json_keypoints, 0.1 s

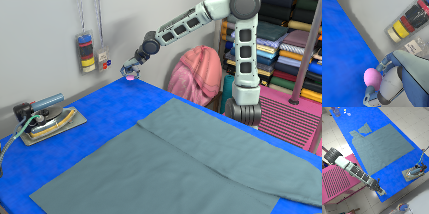R 453 -569 38, 0 0 -100, 36 -93 0, 23, tips 14 15 91, 13 63 91, 5 38 54, -8 34 49, -18 34 44. Camera 1342 360 742, -63 -53 -56, -64 77 0
{"arm": {"points": [452.5, -568.3, 157.9, 444.9, -548.6, 37.9, 460.2, -588.7, 38.0], "thumb": [13.8, 14.7, 91.0], "index": [13.5, 62.9, 91.4], "middle": [5.1, 37.6, 54.3], "ring": [-7.9, 34.3, 48.8], "little": [-17.9, 34.1, 44.5]}}

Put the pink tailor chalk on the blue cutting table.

{"arm": {"points": [464.4, -546.9, 160.7, 459.3, -534.3, 40.7, 469.6, -560.0, 40.7], "thumb": [13.9, 19.0, 90.3], "index": [13.9, 58.5, 90.2], "middle": [5.2, 37.7, 54.3], "ring": [-8.9, 35.2, 47.8], "little": [-17.9, 35.1, 43.5]}}
